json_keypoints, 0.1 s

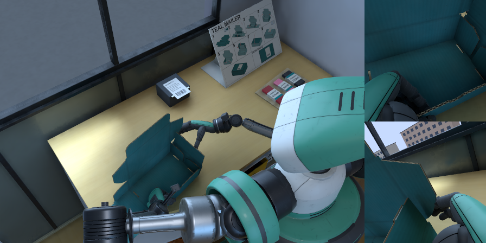R 468 98 114, -22 87 -45, 95 30 10, 96, tips 16 -9 124, 20 104 124, 4 103 125, -13 104 122, -28 103 103. L 322 236 28, -2 -57 -82, -97 -18 15, 0, tips 17 -40 123, 17 -52 125, 5 -54 124, -12 -54 120, -27 -56 108. Base. Camera -189 484 1205, 54 -31 -78, -51 -86 0
{"right": {"points": [495.0, -5.9, 167.6, 413.3, 80.7, 107.6, 523.5, 115.1, 119.6], "thumb": [15.7, -9.1, 124.0], "index": [20.3, 103.8, 124.5], "middle": [4.0, 103.4, 125.4], "ring": [-12.9, 103.6, 121.8], "little": [-27.6, 102.5, 103.1]}, "left": {"points": [324.3, 304.9, 126.6, 311.9, 234.3, 29.9, 331.4, 237.9, 26.8], "thumb": [17.3, -39.6, 123.5], "index": [16.9, -52.3, 124.6], "middle": [4.7, -53.6, 123.5], "ring": [-11.9, -53.7, 120.4], "little": [-26.9, -56.3, 108.4]}, "base": [0.0, 0.0, 0.000]}

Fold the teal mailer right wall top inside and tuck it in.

{"right": {"points": [495.0, -5.2, 167.2, 413.0, 81.2, 107.4, 523.1, 115.9, 119.2], "thumb": [17.3, -10.2, 123.8], "index": [22.3, 99.3, 126.0], "middle": [4.0, 103.7, 125.4], "ring": [-12.9, 104.3, 121.8], "little": [-27.7, 103.0, 103.1]}, "left": {"points": [325.2, 305.6, 123.0, 311.3, 234.2, 26.9, 330.9, 237.9, 23.5], "thumb": [19.6, -70.5, 107.5], "index": [19.3, -37.1, 117.7], "middle": [4.9, -47.1, 120.7], "ring": [-11.7, -52.0, 119.6], "little": [-27.1, -55.6, 108.6]}, "base": [0.1, 0.0, 0.000]}
